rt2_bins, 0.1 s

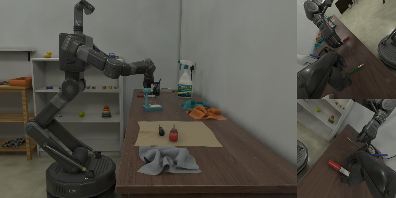R 490 -40 826, 0 1 -100, 3 100 1, 40, tips 15 20 125, 21 75 125, 4 75 126, -12 76 122, -28 77 109. L 501 167 837, 0 0 -100, 0 100 0, 9, tips 17 -30 106, 18 -64 108, 6 -44 74, -10 -40 66, -22 -39 60. Base. Camera 451 -1743 1108, 3 98 -18, 100 -3 1

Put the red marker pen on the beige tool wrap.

0 128 128 126 128 128 128 149 128 128 128 128 128 128 128 128 128 128 128 128 128 128 128 128 128 124 128 128 128 230 128 128 128 128 128 128 128 128 128 128 128 128 128 128 128 128 128 128
